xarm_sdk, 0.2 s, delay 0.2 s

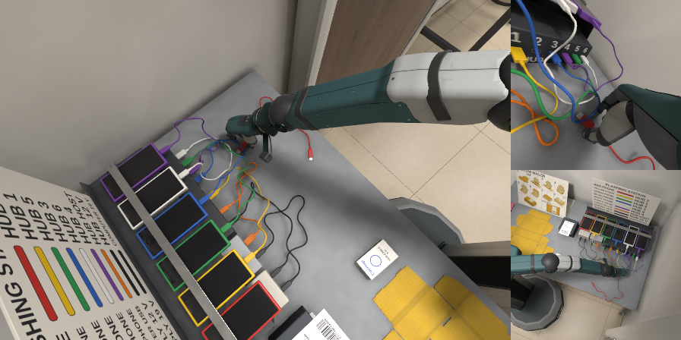R 701 358 21, -3 4 -100, 91 41 -1, 13, tips 15 27 125, 16 67 126, 6 43 74. Base. Camera 418 501 719, 27 -16 -95, -64 -77 -5
arm.set_servo_cartesian([700.7, 357.8, 21.1, -179.7, -2.8, 113.9])
arm.set_gripper_position(119)
arm.move_thumb(15.2, 26.7, 124.6)
arm.move_index(15.6, 67.3, 125.8)
arm.move_middle(6.4, 43.1, 73.7)
base.move(0.0, 0.0, 0.0)

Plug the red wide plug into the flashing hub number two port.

arm.set_servo_cartesian([700.9, 357.7, 11.9, -179.9, -3.0, 113.7])
arm.set_gripper_position(42)
arm.move_thumb(15.2, 32.7, 124.6)
arm.move_index(15.6, 61.3, 125.8)
arm.move_middle(6.3, 43.2, 73.9)
base.move(0.1, 0.0, 0.0)
